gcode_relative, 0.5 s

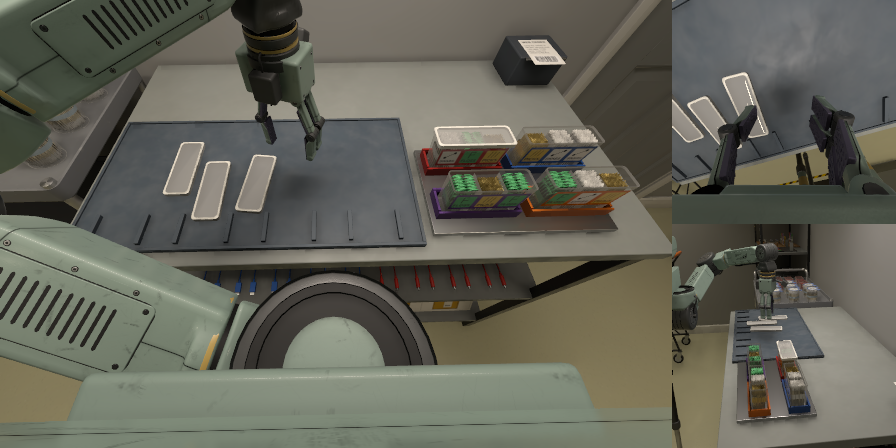R 575 68 116, 0 0 -100, -35 -94 0, 68. Base. Head -1 60. Camera 223 -1 433, 50 -1 -87, -2 -100 0

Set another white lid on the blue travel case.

G91 G1 X-7.5 Y76.2 Z-51.1 A0.0 B0.2 C11.9 S68.4
